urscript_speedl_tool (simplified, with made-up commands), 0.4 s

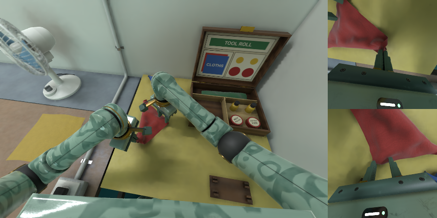R -2 512 319, 0 100 0, -68 0 73, 35. L -120 494 205, 10 98 17, -31 19 -93, 2. Base. Head 3 54. Camera 1329, 0 81 58, 100 0 0

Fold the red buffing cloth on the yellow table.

right: speedl(in_tool([0.000, 0.002, 0.051, 0.00, 0.00, 0.00]), a=5)
right: rq_move(173)
left: speedl(in_tool([0.000, 0.000, 0.000, 0.00, 0.00, 0.00]), a=5)
left: rq_move(254)
set_base([0.000, 0.000, 0.000])
set_head([0.00, 0.00])
